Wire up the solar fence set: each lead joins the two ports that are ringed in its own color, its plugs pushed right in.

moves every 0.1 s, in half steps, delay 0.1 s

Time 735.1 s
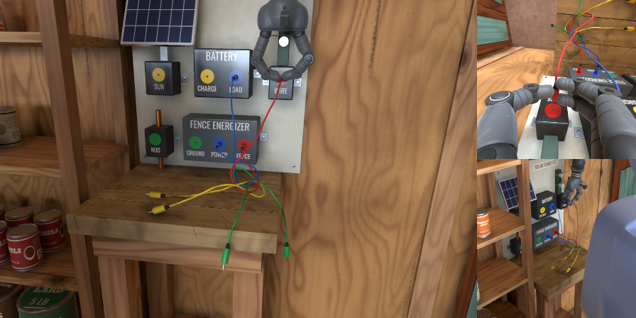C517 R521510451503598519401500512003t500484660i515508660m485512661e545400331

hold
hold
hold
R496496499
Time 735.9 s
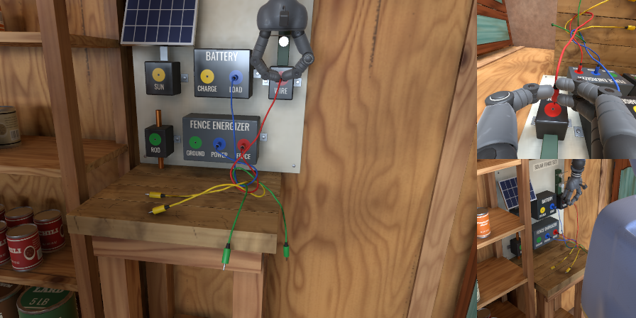C517 R521510451503598519401501512003t500484660i515508660m485512661e545400332

hold
R499498501
R500500506503502500500
R500500508504502498500
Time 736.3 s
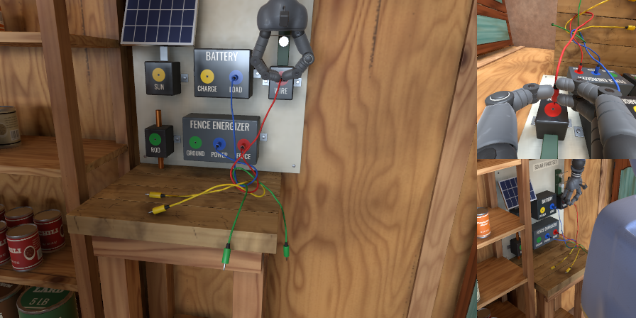C517 R521511452503598519401501512003t500484660i515508660m485512661e545401332

R500498508
R499496510
R499496510
R498498511
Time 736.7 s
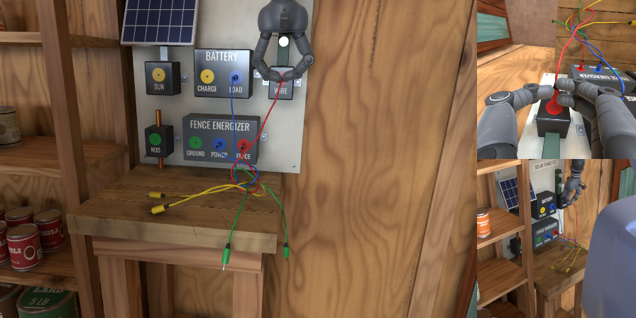C517 R522511454504598521401501513003t500484660i515508660m485512661e545401333

R498498511
R499496510
R499496510
R499498513
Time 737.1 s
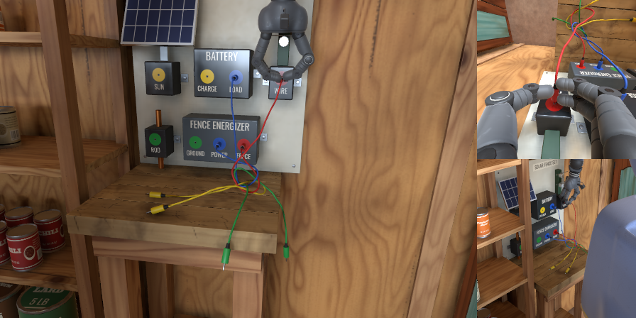C517 R522511456504598521401501513003t500484660i515508660m485512661e543401335

R499498513
R499496513
R499496516
R499496518
